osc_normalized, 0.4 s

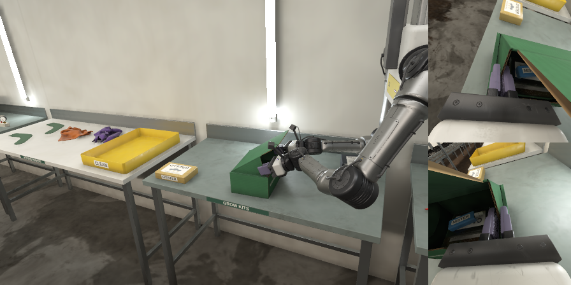R 524 -133 131, 97 -12 -21, -13 -99 -5, 8. L 548 94 132, 91 -9 -41, -8 -100 4, 4. Base. Camera 300 1194 710, 36 -86 -36, -93 -35 -9

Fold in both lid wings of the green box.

[0.000, 0.000, 0.000, -0.006, -0.004, 0.001, 0.56, 0.000, 0.000, 0.000, -0.004, -0.008, 0.001, 0.53, 0.000, 0.000, 0.000]
